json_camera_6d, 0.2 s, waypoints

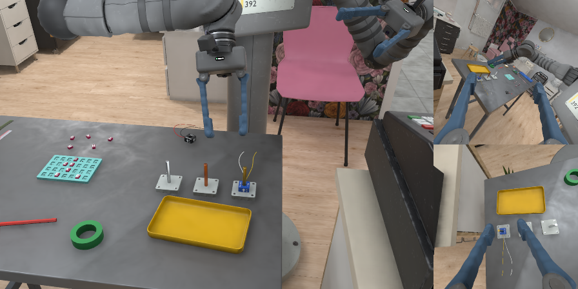R 19 -31 793, 6 100 -1, -99 7 15, 51. L 340 -268 924, -87 34 -36, -48 -75 46, 124. Camera 577, -1 -83 -56
{"right": {"position": [0.019, -0.031, 0.793], "rotation": [-0.146, -0.003, -0.989, -0.987, 0.066, 0.145], "gripper": 0.051}, "left": {"position": [0.340, -0.268, 0.924], "rotation": [0.116, -0.570, -0.813, -0.477, -0.750, 0.458], "gripper": 0.124}}

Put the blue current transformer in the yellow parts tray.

{"right": {"position": [0.049, -0.011, 0.827], "rotation": [-0.137, -0.016, -0.990, -0.990, -0.022, 0.137], "gripper": 0.051}, "left": {"position": [0.340, -0.268, 0.925], "rotation": [0.117, -0.570, -0.813, -0.477, -0.750, 0.458], "gripper": 0.124}}
